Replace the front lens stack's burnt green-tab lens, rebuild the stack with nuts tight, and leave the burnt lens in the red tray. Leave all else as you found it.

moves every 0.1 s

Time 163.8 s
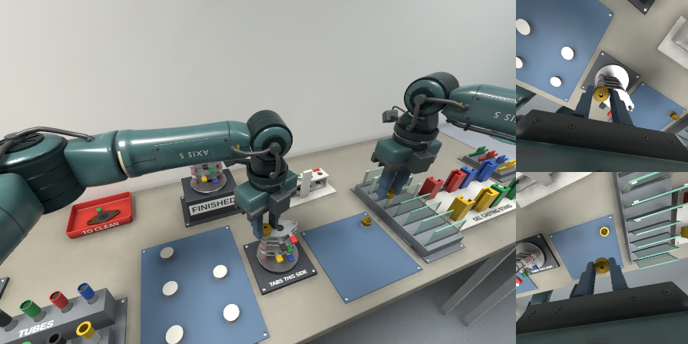C537 R574586352500600500595500530025e617531290 L507597334500600499570500572030e435543312 E500537

L500500499500439500500
L500500500500438499500
L500500501500438499500
L500500500500438500500
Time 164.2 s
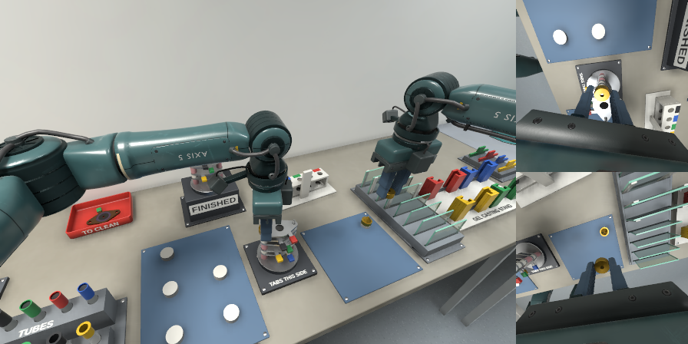C537 R574586352500600500595500530025e617531290 L507597333501600500488500599030e435544312 E500537

L500500500500438500500
L500500500500439500500
L499500500500438500500
L500500500500438500500
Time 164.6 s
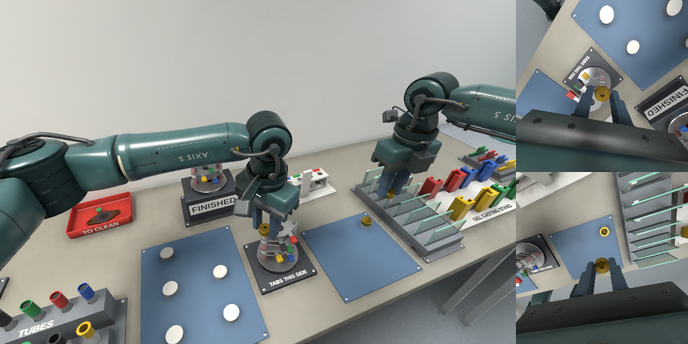C537 R574586352500600500595500530025e617531290 L507597333500600501415500553030e435545312 E500537

L500500500500438500500
L500500500500438499500
L500500500500438499500
L500500500499438500500
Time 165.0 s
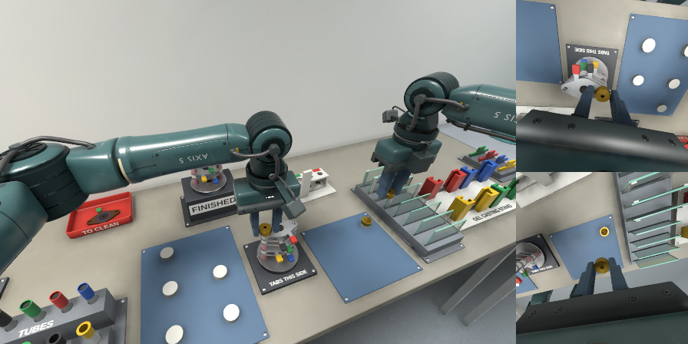C537 R574586352500600500595500530025e617531290 L507597333500600501406500466030e435547312 E500537

L500500500499438500500
L500500500500438500500
L500500500500438500500
L500500500500442500490
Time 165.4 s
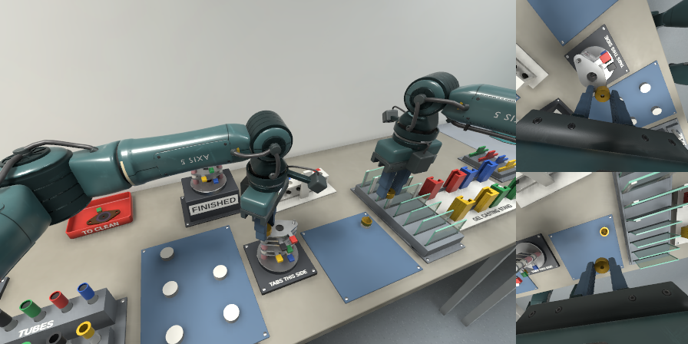C537 R574586352500600500595500530025e617531290 L507597333500600500467500406030e436548312 E500537

L500501500500463500500
L500500500500486500500
hold
L500500500500504500500
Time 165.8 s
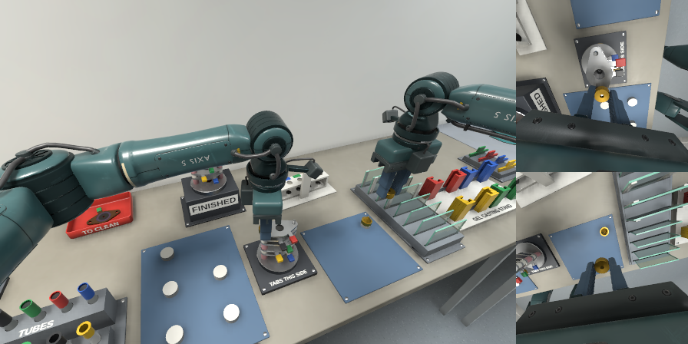C537 R574586352500600500595500530025e617531290 L507597333499600500500500400025e436549312 E500537

L500500500500525500500
L501500500500548500500
L501500500500559500500
L501500501500562500500
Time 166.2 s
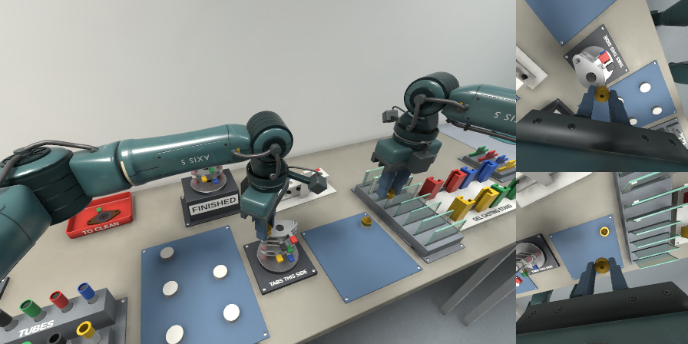C537 R574586352500600500595500530025e617531290 L507597333500600500447500416025e436548312 E500537

L501500501500562500500
L501500501500562500500
L501500501500562500500
L501500501501562500500
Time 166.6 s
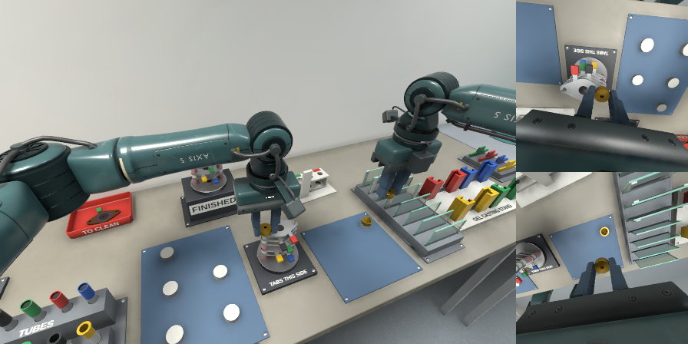C537 R574586352500600500595500530025e617530290 L507597333500600500401500489025e436546312 E500537

L501500501501562500500
L501500501500562500500
L501500501500562500500
L501500501500562500500
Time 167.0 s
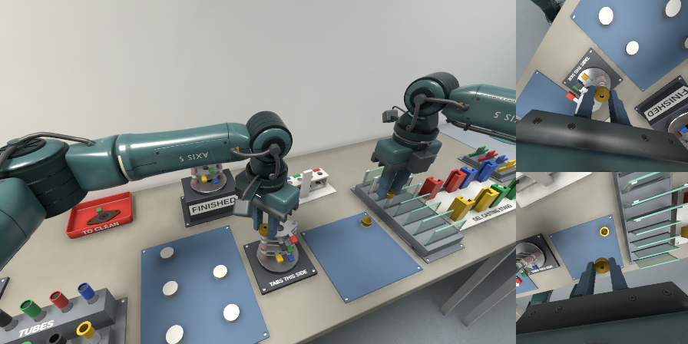C537 R574586352500600500595500530025e617531290 L507597333500600500429500571025e435545312 E500537

L501500501500562499500
L502500501500562499500
L502500500500562500500
L501500500500562500500
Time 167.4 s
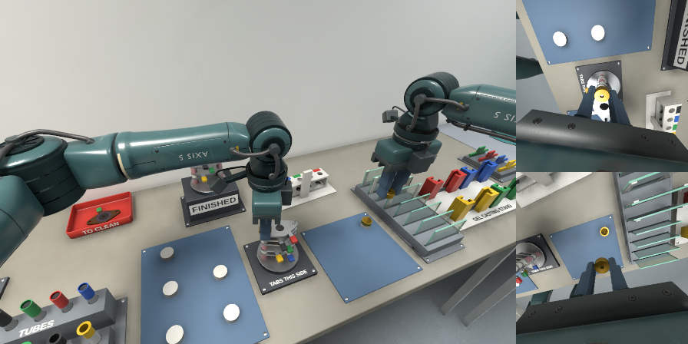C537 R574586352500600500595500530025e617530290 L507597333500600500511500599025e435544312 E500537

L501500500500562499500
L501500500500562499500
L501500500500562500500
L501500500500562500500
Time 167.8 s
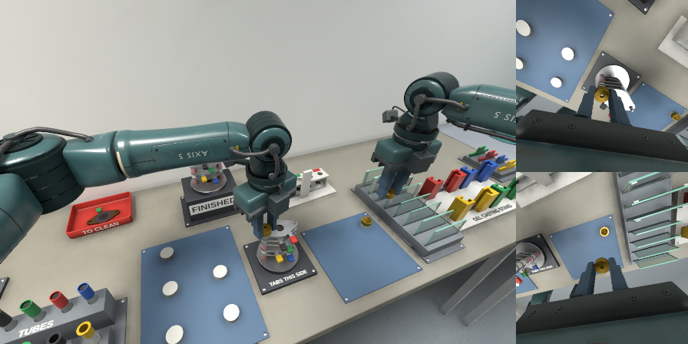C537 R574586352500600500595500530025e617530290 L507597333500600499585500553025e435543312 E500537

L501500500500562500500
L501500500500562500500
L501500500500562500500
L501500500500562500500
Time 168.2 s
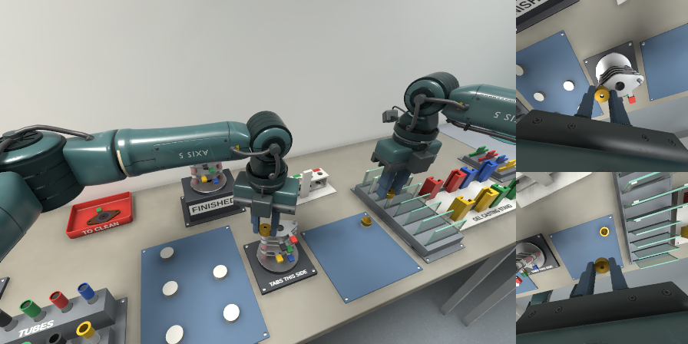C537 R574586352500600500595500530025e617530290 L507598333500600499594500467025e435542312 E500537

L501500500500562500500
L501500500500558500510
L501500500500537500506
L500500500500514500500
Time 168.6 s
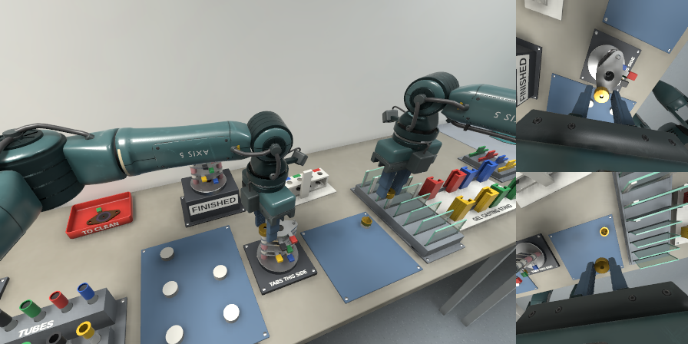C537 R574586352500600500595500530025e617531290 L507598333500600500546500411031e435542312 E500537

hold
hold
L500500500500500500500
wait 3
L500500500500475500500
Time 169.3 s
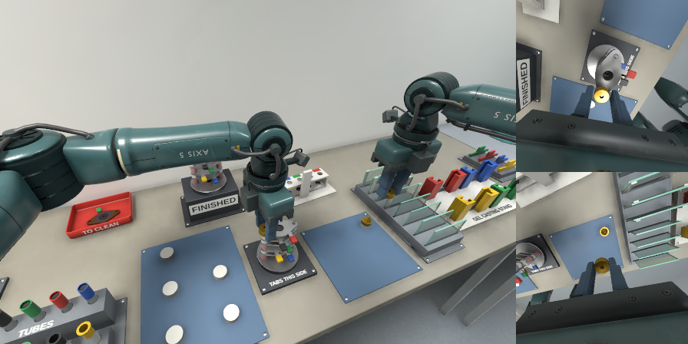C537 R574586352500600500595500530025e617531290 L507598333500600500547500412031e435542312 E500537

L500500500500450500500
L500500500500439500500
L500500500500439500500
L500500500500439500500
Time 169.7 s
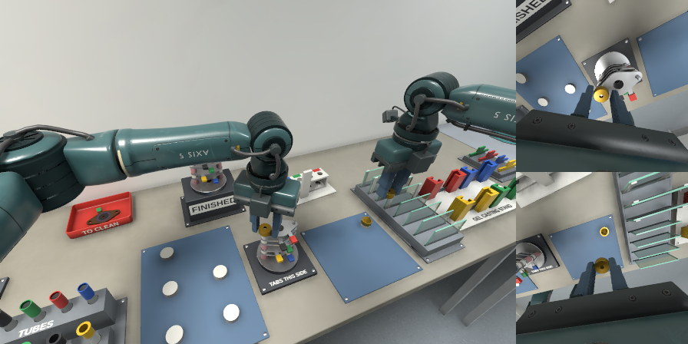C537 R574586352500600500595500530025e617531290 L507598333500600500598500478031e435543312 E500537

L500500500500438500500
L500501500500437499500
L500501500500438499500
L500500500500438500500
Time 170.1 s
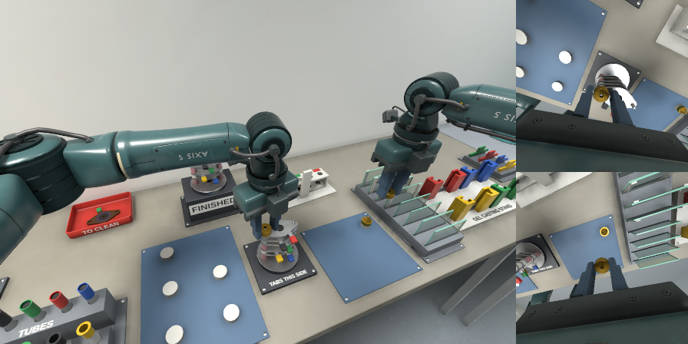C537 R574586352500600500595500530025e617531290 L507598333500600500578500563031e435543312 E500537

L500500500499438500500
L500500500500438500500
L499500500500438500500
L500500500500438500500
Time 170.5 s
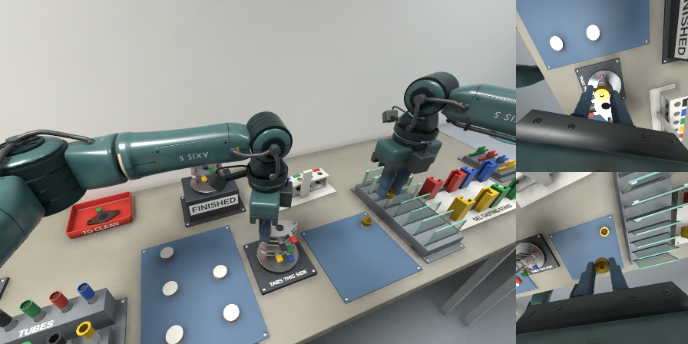C537 R574586352500600500595500530025e617531290 L507598333500600500499500600031e435544312 E500537

L500500500500438499500
L500500500500438500500
L500500500500438500500
L500500500500438500500
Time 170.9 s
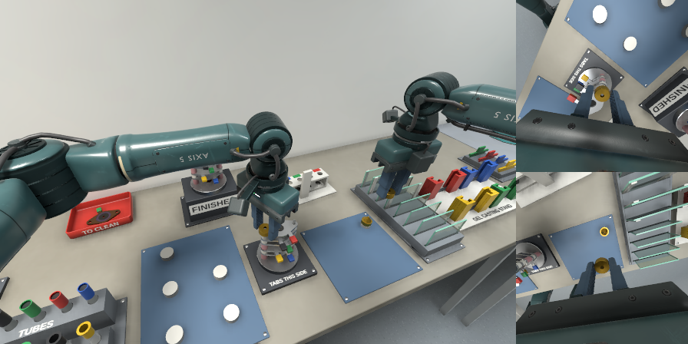C537 R574586352500600500595500530025e617531290 L507598333500600500421500562031e435545312 E500537

L500500500500438500500
L500500500500438500500
L500500500500439499500
L500500500500439499500
